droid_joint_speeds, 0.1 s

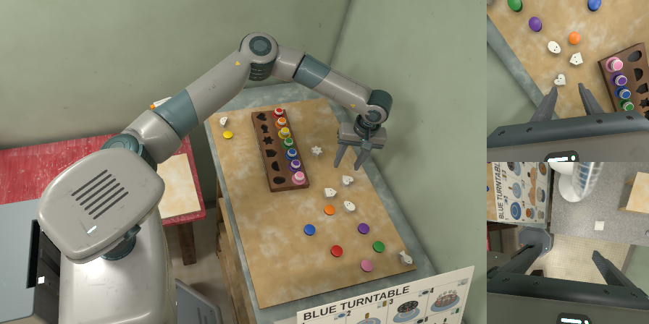R joints 14 134 11 97 138 -106 13, 344 -496 1340, 0 0 -100, 0 -100 0, 128. L joints 105 34 -112 77 -74 81 -71, 711 267 958, -1 0 -100, -94 34 1, 54. Torso joints 668. Base. Camera 167 -302 1888, 19 56 -81, 97 -24 6

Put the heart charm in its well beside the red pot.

[0.00, 0.00, 0.00, 0.00, 0.00, 0.00, 0.00, 0.00, -0.18, -0.11, 0.01, -0.19, -0.04, -0.10, -0.16, 0.58, 0.000, 0.000, 0.000, 0.00]
